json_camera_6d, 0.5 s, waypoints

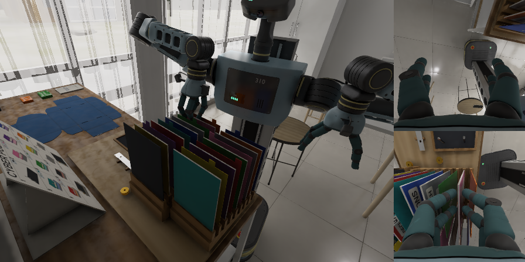R -18 -50 701, -12 87 47, 66 -29 70, 8, tips 19 -12 131, 19 12 132, -19 12 132, -19 -12 132. L 367 58 570, -5 84 55, -85 -32 42, 112, tips 19 66 131, 19 -66 131, -19 -66 131, -19 66 131. Base. Camera 576, 5 -84 -55
{"right": {"position": [-0.018, -0.050, 0.701], "rotation": [-0.743, -0.396, 0.540, 0.659, -0.286, 0.696], "gripper": 0.008, "thumb": [0.019, -0.012, 0.131], "index": [0.019, 0.012, 0.132], "middle": [-0.019, 0.012, 0.132], "ring": [-0.019, -0.012, 0.132]}, "left": {"position": [0.367, 0.058, 0.570], "rotation": [-0.528, 0.444, -0.724, -0.848, -0.324, 0.420], "gripper": 0.112, "thumb": [0.019, 0.066, 0.131], "index": [0.019, -0.066, 0.131], "middle": [-0.019, -0.066, 0.131], "ring": [-0.019, 0.066, 0.131]}, "base": [0.000, 0.000, 0.000]}

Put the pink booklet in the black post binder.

{"right": {"position": [-0.019, -0.048, 0.701], "rotation": [-0.743, -0.395, 0.541, 0.659, -0.287, 0.695], "gripper": 0.000, "thumb": [0.019, -0.006, 0.131], "index": [0.019, 0.006, 0.132], "middle": [-0.019, 0.006, 0.132], "ring": [-0.019, -0.006, 0.132]}, "left": {"position": [0.367, 0.058, 0.570], "rotation": [-0.528, 0.444, -0.724, -0.848, -0.324, 0.420], "gripper": 0.112, "thumb": [0.019, 0.066, 0.131], "index": [0.019, -0.066, 0.131], "middle": [-0.019, -0.066, 0.131], "ring": [-0.019, 0.066, 0.131]}, "base": [0.000, 0.000, 0.000]}
